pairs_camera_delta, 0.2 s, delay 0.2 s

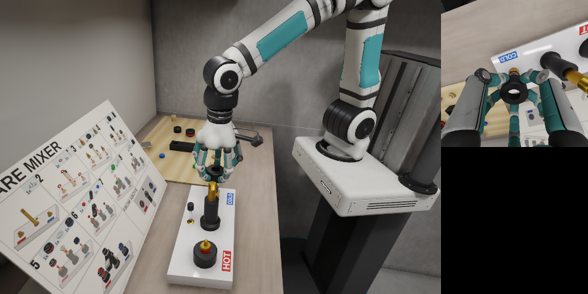R -13 65 677, -7 87 48, -97 4 -22, 44, tips 0 -30 147, 28 -9 146, 17 24 146, -18 25 147, -30 -9 146. Base. Camera 501, 7 -87 -48

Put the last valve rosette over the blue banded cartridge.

position x=+0 y=+10 z=+7 grip=-15 thumb thumb_x=+0 thumb_y=+13 thumb_z=-6 index index_x=-17 index_y=+6 index_z=-8 middle middle_x=-10 middle_y=-14 middle_z=-7 ring ring_x=+10 ring_y=-17 ring_z=-9 little little_x=+18 little_y=+6 little_z=-8 | base forward=+0 left=+0 turn_left=+0.0
